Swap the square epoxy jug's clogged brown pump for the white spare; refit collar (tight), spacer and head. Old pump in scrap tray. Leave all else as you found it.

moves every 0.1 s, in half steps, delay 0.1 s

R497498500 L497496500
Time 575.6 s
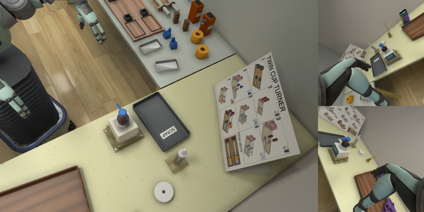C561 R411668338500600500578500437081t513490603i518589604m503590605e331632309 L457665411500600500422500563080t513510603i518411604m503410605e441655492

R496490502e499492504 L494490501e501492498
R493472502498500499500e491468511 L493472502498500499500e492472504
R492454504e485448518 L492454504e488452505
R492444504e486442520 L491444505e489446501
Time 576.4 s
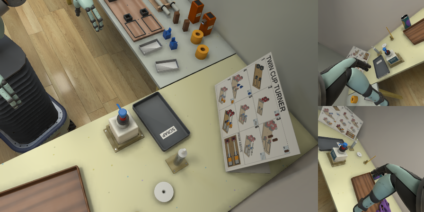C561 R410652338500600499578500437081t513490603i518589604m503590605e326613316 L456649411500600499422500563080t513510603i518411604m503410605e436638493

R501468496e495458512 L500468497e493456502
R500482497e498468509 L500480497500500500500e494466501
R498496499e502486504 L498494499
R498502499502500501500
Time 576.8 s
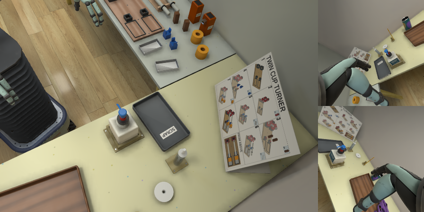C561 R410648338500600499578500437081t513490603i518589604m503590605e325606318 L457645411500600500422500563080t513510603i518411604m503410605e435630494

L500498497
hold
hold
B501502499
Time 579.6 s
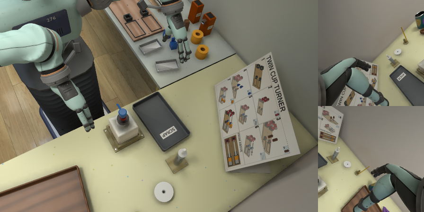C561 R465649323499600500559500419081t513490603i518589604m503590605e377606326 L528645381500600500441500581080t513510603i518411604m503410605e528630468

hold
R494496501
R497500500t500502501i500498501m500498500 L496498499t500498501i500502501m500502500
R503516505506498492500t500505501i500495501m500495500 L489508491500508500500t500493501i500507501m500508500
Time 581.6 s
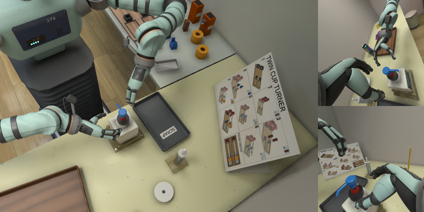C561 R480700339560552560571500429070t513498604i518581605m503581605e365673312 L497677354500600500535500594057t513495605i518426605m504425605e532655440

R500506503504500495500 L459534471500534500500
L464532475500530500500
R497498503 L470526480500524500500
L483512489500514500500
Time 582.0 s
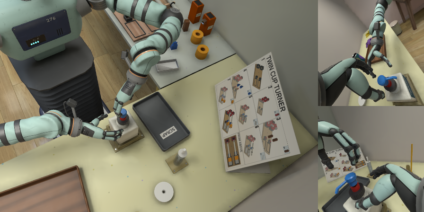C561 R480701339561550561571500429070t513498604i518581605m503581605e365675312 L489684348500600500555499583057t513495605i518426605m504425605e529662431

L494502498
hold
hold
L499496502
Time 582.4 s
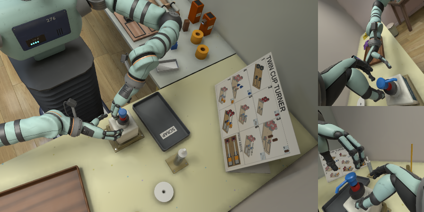C561 R480701339561550561571500429070t513498604i518581605m503581605e365675312 L488685348500600500557499582057t513495605i518426605m504425605e529663430

hold
R499496502 L499494502
R497494503 L497492503
hold
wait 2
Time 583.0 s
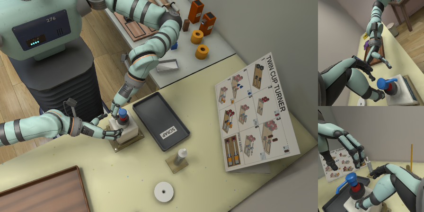C561 R480700340561550561571500429070t513498604i518581605m503581605e365675312 L488684348500600500557499582057t513495605i518426605m504425605e529662430

R509504511t500506500i500495500m500495500 L499510502t500495500i500505500m500505500
R517510520t500512500i500489500m500489500 L499524502t500489500i500510500m500511500
R522516526t500513500i500488500m500488500 L499532502t500488500i500511500m500512500
R527518530t500512500i500488500m500488500 L500536503t500489500i500512500m500512500
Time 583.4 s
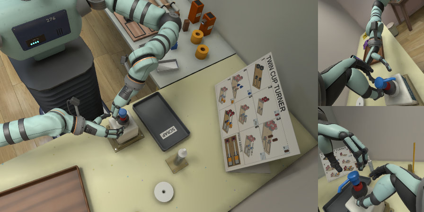C561 R483703343561550561571500429052t513507604i518572605m504572605e369679314 L488689348500600500557499582041t513487605i518434605m504434605e528665431

R525516529t500502500i500496500m500495500 L500534503499502502500t500490500i500512500m500512500
R519512524t500511499i500493499m500497499 L499528502t500491500i500506500m500505500
R510504513t502525494i500484497m500492498 L497514503t500497500i500505500m500505500
Rt503538486i499475493m500487496 Lt500494498i500506498m500502499
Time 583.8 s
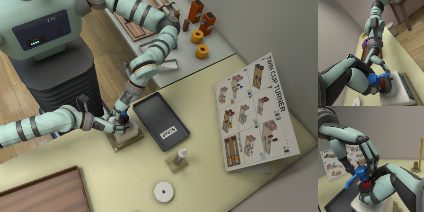C561 R488706347561550561571500429039t513514604i518566605m504567605e373683316 L489696348499600500558500582023t513479605i518443606m504443605e528669432

Rt504539484i499474492m500486496 Lt502480493i499515495m500507497
Rt504540483i499472491m500484496 Lt504469486i499522491m500510495
Rt504538484 Lt503472487i499519492m500509496
Rt504535487i499475494m501486497 Lt503474489i499520492m500509497
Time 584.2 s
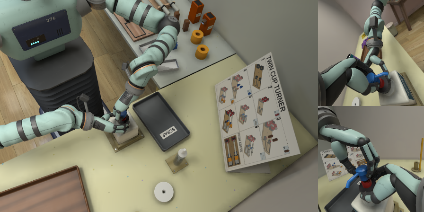C561 R488706347561550561571500429037t513516604i518565605m503566605e373683316 L488696348500600500557500582015t513474603i517446605m503446604e528670432

Rt503530490i499479495m501489497 Lt502478492i500518494m501508498
Rt502524493i499483497m501491498 Lt501486496i501513496m501505499
Rt502519496i500486498m500492499 Lt500488497i502511497m501504499
Rt501515497i500489498m500494499 Lt499491498i500508498m500503499
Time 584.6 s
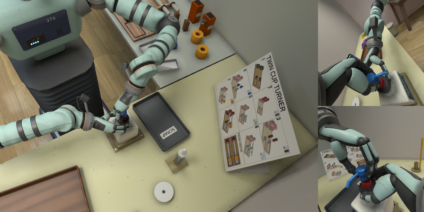C561 R488706347561550561571500429038t513515604i517565605m504566605e373683316 L488696348500600500557500582016t513476604i518447605m504447605e528670432

Rt501514498i500490499 L499488502t499494498i499506498m500502499
Rt501513498i500491499 L499478502t499495499i499505499m500501500
Rt501517497i499489498 L499472502t500495499i499504499
Rt502524494i499484497m500491498 L499468502t500494499i500505499
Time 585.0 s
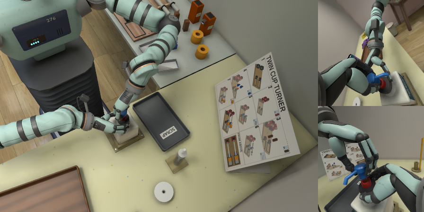C561 R488706347561550561571500429039t513514605i518565605m503566605e374683316 L489693348500600500557500582018t512477604i518446605m503446605e528668432

Rt502527492i499482496m500490498 L499466502t501492498i500506498m500502499
Rt502528492i499481496 L497468500t501491498i500507498m500503499e498490490
L497480500t501492498
Li499506499
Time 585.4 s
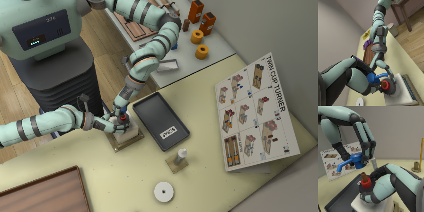C561 R488706347561550561571500429038t513515604i517565605m503566605e374683316 L489687348500600500557500582017t512477604i518447605m503447605e528665431

Rt502526493i500483496 Lt501493499i499505499
Rt502524494i500484497m501491498
Rt502522495i500485497m501492498 Lt501494499
Rt502521495i499486497 Lt501495499i500505499
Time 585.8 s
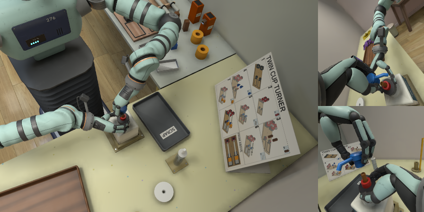C561 R488706347561550561571500429038t513515605i518565605m504566605e373683316 L489687348500600500557500582018t512477604i518447605m503447605e528665431

Rt501511498i499493499m500496499 L504496495t501497499i500504499m500501499
Rt499500500i499500500m499500500 L515496482498504499500i500503500m500501500
Rt500499500i500501500m499501500 L530504465498508499500i500503499
Rt500499500i500501500m500502500 L541520448500512500500t500495499
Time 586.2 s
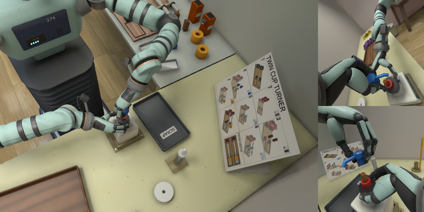C561 R488706347561550561571500429041t513513605i518566605m503567605e374683316 L492688344500600500560500580018t513478604i518447606m503447605e527665428

R499494502495498503500t500499500i500502500m500502500 L543542445500516500500t500494499i500504498
R499486502485496511500t500498500i500503500m500503500 L536568454500516497500m500502499
R499480502477496518500t500497500m500502500 L529582462498516499500t501492499i499505499
R497476503475496521500i500501500m500499500 L528584466498516499500t501491499i499506499m500503499
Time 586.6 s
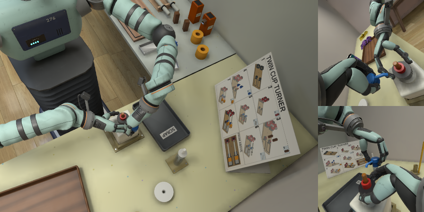C561 R488704347556560557572498431046t513511605i518569605m503569605e376676314 L501701333499600500569500572018t513477604i518447605m503447605e521672419

R497476503474494522500i500499500m500499500 L528586466498514499500t501490498i499507499
R499476502475494524500 L528586463498514499500t501492498
R499476502475496524500t500501500 L525588466500516497500t501495499i500505499
R499476502474494522500 L520590473500516497500t501497499i500504499m501502499
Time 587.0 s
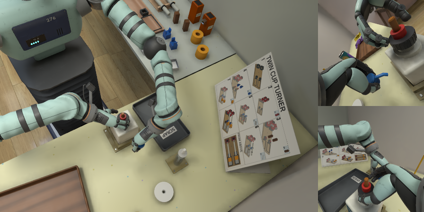C561 R487701347542578545575498434046t513509605i518568605m503568605e383659313 L507721325499600500577501563017t513477604i518447606m503447605e512678408

R499476502474494522500 L513586485498512499500t500498500i500503499m500501500
R497478503474496522500 L504574495498508496500
R499482504474494522500 L499554502498506496500t500498500i500502499
R502486507474494522500 L497532503
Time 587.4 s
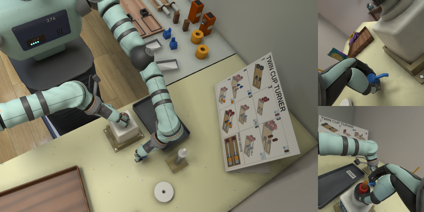C561 R487697346527592530578497438045t513510605i518568605m503568605e391645315 L510738322500600500582500557019t513479605i518447605m503447605e501680399

R504492508474496522500 L496516505m501500500
R505498509474496522500 Lt500498500i500501500
R508502509474494522500
R507506511474494522500
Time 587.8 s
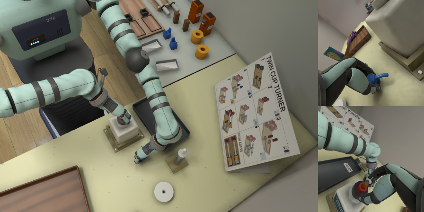C561 R488697347510599511581498441045t513510605i518568605m503568605e400635322 L510740322500600500582500557019t513479605i518447606m504447605e499679396

R505510509479496519500
R505516507488498511500
R500516503493500505500
hold
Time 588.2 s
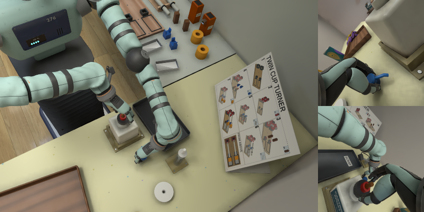C561 R489701348500600500582500443045t513510605i518568605m503568605e407633327 L510740322500600500582500557019t513479605i518447606m504447605e499679397

R497500503
hold
hold
R497496500
Rt500503500i500497500m500497500 Lt500499500i500501500
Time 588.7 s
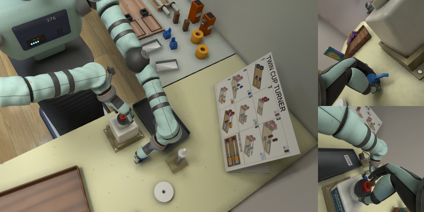C561 R489701348500600500582500443045t513510605i518568605m503568605e407633327 L510740322500600500582500557019t513479605i518447606m504447605e499679397

Rt500505500i500495500m500495500 L496496505
Ri500495500m500495500 Lt500501500i500499500m500499500
Rt500505500i500495500m500495500 L495496506500500500500t500501500i500498500m500498500
Rt500504500i500495500m500495500 Lt500502500i500497500m500497500
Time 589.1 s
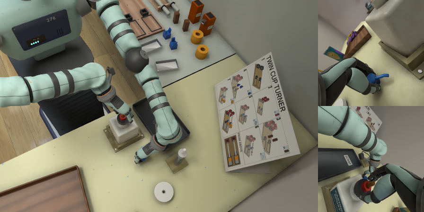C561 R489701348500600500582500443036t513515605i518563605m503563605e407633327 L510741322500600500582500557021t513480605i518446606m504446605e498678396

Rt500504500i500495500m500495500 Lt500503500i500497500m500497500
Rt500504500i500494500m500495500 Lt500505500i500493500m500494500
Rt500505500i500494500m500495500 Lt500509499i500489499m500489500
Rt500505500i500494500m500495500 Lt500513499i500485499m500485500
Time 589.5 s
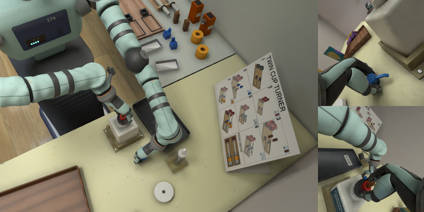C561 R489701348500600500582500443025t513519605i518557606m503557605e407633327 L510741322500600500582500557032t512484605i518439606m504440605e498678396

Rt499505500i500498500m500495500 Li500487500m500487500
Rt499505500i500500499m500495500 L496492505
Rt499500500m500495500 L496474505
R499494502t500502499i500497499m500499499 L495452506500502500500
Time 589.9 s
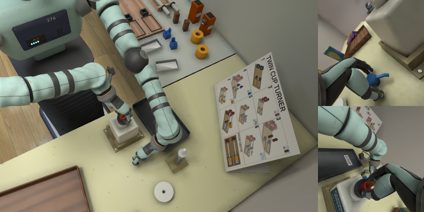C561 R489701348500600500582500443019t513522605i518556605m503553606e407633327 L510739322500600500582500557055t512495604i518426606m504427605e499678397

R499480502t501506498i500494499m500498499 L494430510500514500500
R496460502t501512497i500492499m500498498 L491414514500528500500
R493438499t501510498i500494499 L483408520500534500500
R482428493500496500500 L478408526500536500500
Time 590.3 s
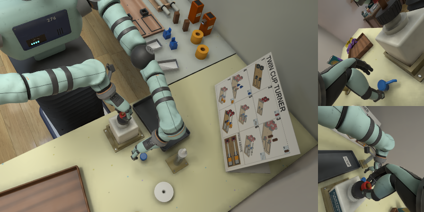C561 R488694348500600500582500443017t513524604i518555606m503553605e405628327 L509722324501600500591500542056t512495604i518426606m504427605e504674399

R454444474500488500500t500507498i499493498 L476410529502536501500
R422470453500480500500 L476410529502536501500
R407486443502474501500t501509498i499493498m500497499 L474410528502538501500e507454495
R404490440502474501500t501510497i499493498 L473412529502538501500
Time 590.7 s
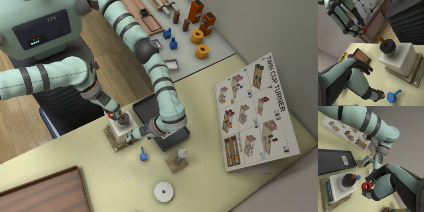C561 R475686339500600500589500455017t512523604i518554605m503553605e387624319 L504703329500600499599500516056t512495604i518426606m504427605e508667400

R405490442500474500500t501512497i499492498m501496499 L470422535502536501500
R407488443500474500500 L466436544500536500500
R407490446500476503500t501511497 L457456555500536500500
R411492447500476503500 L450480563502538501500
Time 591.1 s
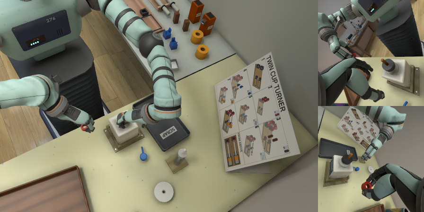C561 R454684326501600500596499472017t513524604i518554606m504553605e361626314 L496690338501600499599499489056t512495604i518426606m504427605e512663403

R429494457500480500500 L453506560503538503500
R450494469500486500500 L462528549503536503500
R474496484 L480552527503534503500
L494568510502530501500e486524491
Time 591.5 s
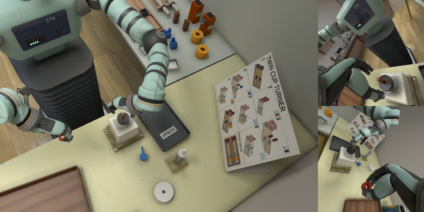C561 R443683319501600500599499483017t513524604i518554606m504553605e347627316 L488696348501600500593499462056t512495604i518426606m504427605e514668406

L500560503500518500500
L500542503
R499496504 L499520504
hold
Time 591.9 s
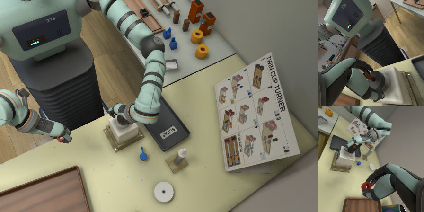C561 R443683319500600500599500483017t513524604i518554606m504553605e347627316 L489706348500600500589499455056t512495604i518426606m504427605e513672406

L499498504500500500500
hold
hold
L499496502
hold
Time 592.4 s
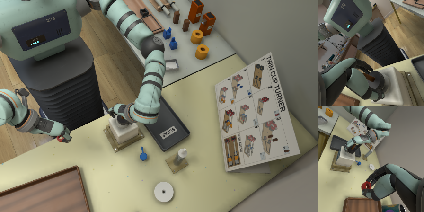C561 R443683319500600500599500483017t513524604i518554606m504553605e347627316 L488706348500600500589500455056t512495604i518426606m504427605e513672406

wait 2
Lt500494500i500503500m500505500
R500498503
Lt500494500i500503500
Lt500495500i500504500m500505500
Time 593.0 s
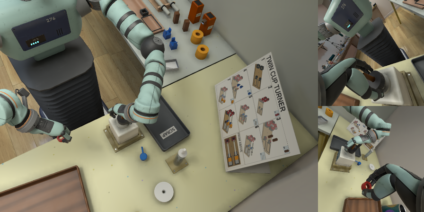C561 R443683319500600500598500483017t513524604i518554606m504553605e347628315 L488706348500600500589500455048t512491604i518429606m504431605e513672406

R500496503 Lt500496500m500505500
Lt500501500i500504500m500505500
Lt500501500i500505500m499505500
Li500505500m499505500
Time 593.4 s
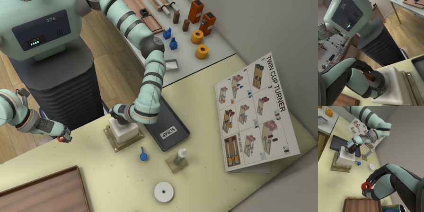C561 R443683319500600500599500483017t513524604i518554606m504553605e347627315 L488706348500600500589500455042t512490604i518433606m504436606e513672406

Li500506500m499500500
Lt500498500i500502499m500501499
Lt501485498i499509498m501505498
Lt502473494i499517496m501510497
hold
Rt502511497 Li499518496m500510498
L500496503499484502500
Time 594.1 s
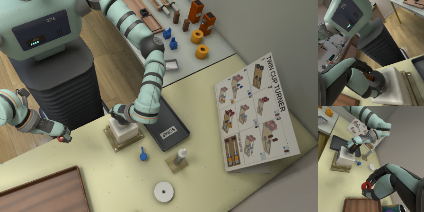C561 R443683319500600500599500483017t513524604i518554606m504553605e347627315 L488706348500600500589500455037t513487604i518436605m503438605e513672406

L500496503499458502500
L500496503500438500500t502475494m500510497
L500496503500432500500
L500496503500448500500t503471493i500519495
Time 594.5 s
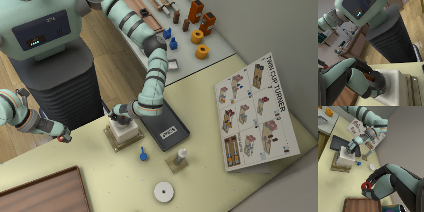C561 R443683319500600500599500483017t513524604i518554606m504552605e347627315 L488706348500600500600500494037t512487604i517437605m503439605e517678414

L500496503500474500500t503468491i500521494m501511496
Lt504465489i499523493m501513496
hold
Lt504468490i498521494m501512496
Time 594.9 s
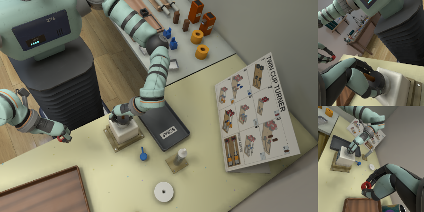C561 R443683319500600500598500483017t513524604i518554606m504552605e347627315 L488706348500600500600500506036t512487604i517437605m503439605e518679416

Lt503475494i500517496m501509497
hold
L501498506t503474494i500518496m500510497
Lt503472492i499519495
Lt504470491i499520494m500511496
Lt505466489i498522493m501512495
Lt505465489i499523493m501513496
L499496504500492500500t505467490i499522494m501512496
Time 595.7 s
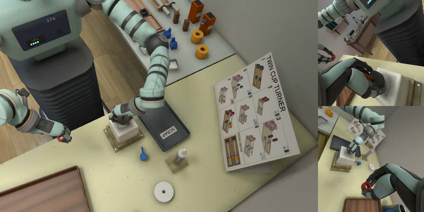C561 R443683319500600500599500483017t513524604i518554606m504552605e347627315 L488706348500600500600500505036t512487604i518437605m503439605e518679416

L499496504500456500500t505470492i499520495m501511497e507524529
L501496506498418499500t505472492i498518495m501510497
L501496506498400499500t505474493i498517496
L501496506499394502500t505475494i499517496e517522561
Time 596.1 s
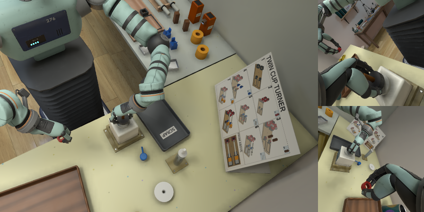C561 R443683319501600500599500483017t513524604i518554606m504552605e347627315 L488706348501600500589499545036t511487604i518437605m503439605e521684426

L501496506499394502500t505476494i499516496m501509497
L499496504499394502500e511504533
L499498504498394499500t504477495
Rt500511497 L497498503500394500500e501492490
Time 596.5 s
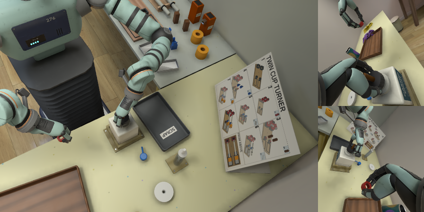C561 R443683319500600500599500483017t513524604i518554606m504552605e347628315 L489706348500600501530499595036t512487604i519437605m503438605e524684434

L496496505499396502500t504478495
L496496505500394500500
L496496502500394500500i499516496
L495496503498396499500
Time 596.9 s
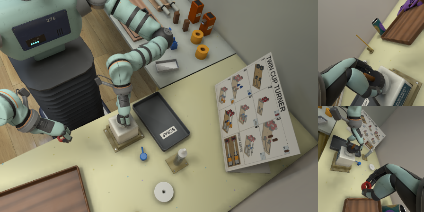C561 R443683319500600500599500483017t513524604i518554606m504552605e347627315 L489705348499600501453499588037t513487604i519436605m503438605e522679424

L493496502500396500500e478416417
L489496501501402498500e477352413
L489498501501422498500e459294421
L493498505503442500500t502480496e426272438
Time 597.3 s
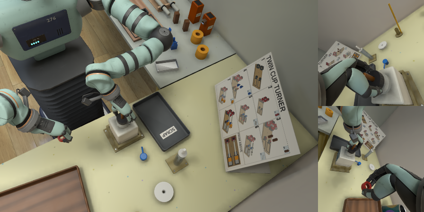C561 R444683319500600500599500483017t513524604i518554606m504552605e347627315 L488706348500600500406500534037t513486604i519435605m503437605e517649407

Re504504498 L499498504502450501500e392300449
L502496504500452500500e381358458
L500496503500444500500e373406459
L500496503500422500500e354438453
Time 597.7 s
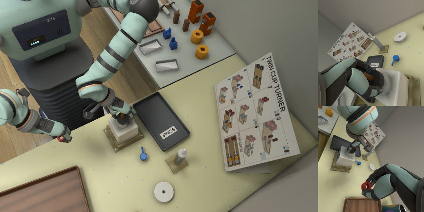C561 R443683319500600500598500483017t513524604i518554606m504552605e347627315 L488705349500600501400500497037t514486604i519435605m503438605e492615397

L500494500498418499500e371474458
L498494499497452500500
L500494500497486500500
hold
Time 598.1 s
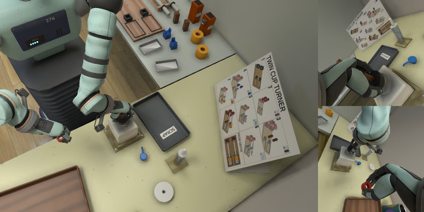C561 R443683319501600500599499483017t513524604i518554606m504552605e348628315 L488705348500600500411500454037t513487604i519436605m503438605e476611392

hold
L499496502500504500500t501486498i499509499m500505499
L499496502500506500500t500497500i500501500m500501500
L499496502500510500500t500501500i500499500m500499500
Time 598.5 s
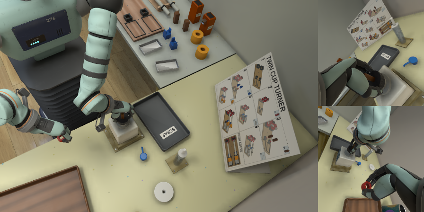C561 R443683319501600500599500483017t513524604i518554606m504552605e347628315 L488705348500600500410500456037t513487605i519436605m503438605e476611392

L500496503500520500500t500502500i500499500m500499500
L500496503500554500500t500502500i500499500m500498500
L500496503500590500500t500502500i500498500m500498500
L500496503500606500500t500505500i500495500m501493500
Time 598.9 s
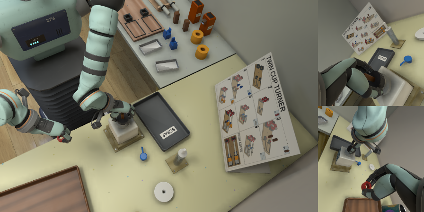C561 R443683319501600500599499483017t513524604i518554606m504552605e347628315 L488705348500600500401500485042t513490605i519434605m503436606e480607397

L500498503500608500500t500503500i499495500
L500498503499610502500i499497500e606514557
L500498503499610502500
L503498503497608500500t499499500
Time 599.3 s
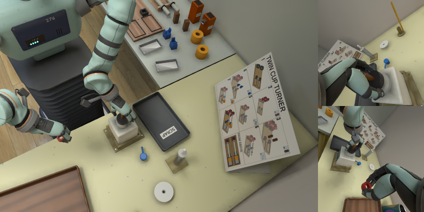C561 R443683319501600500599499483017t513524604i518554606m504552605e347628315 L488705348500600501422500562050t513493605i518429605m504430605e500608409

L502498504499608502500
L502498504500610500500e556518557
L500498503500608500500e506488524
L500498500499598502500
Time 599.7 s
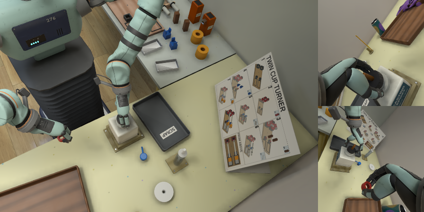C561 R444683319500600500599500483017t513524604i518554606m504552605e347628315 L488705349500600501493499600050t512492605i518429605m504429605e511610420

L501494496496586502500e444464464
L501492496497586500500e465492463
L499498504503596500500e500526472
L502500507503604500500e525554476
